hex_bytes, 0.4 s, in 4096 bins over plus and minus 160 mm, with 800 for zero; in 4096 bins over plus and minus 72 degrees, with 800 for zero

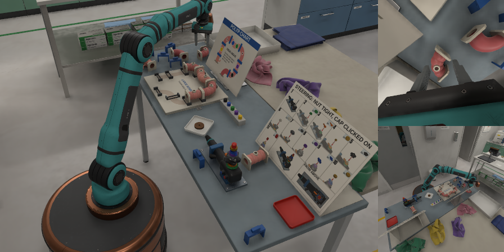R 70 903 1852, 0 100 -1, -98 0 19, 53. Base. Camera 1848, 0 63 78, 100 0 0

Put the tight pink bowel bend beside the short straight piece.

77679F89E80C8038A0842800800800
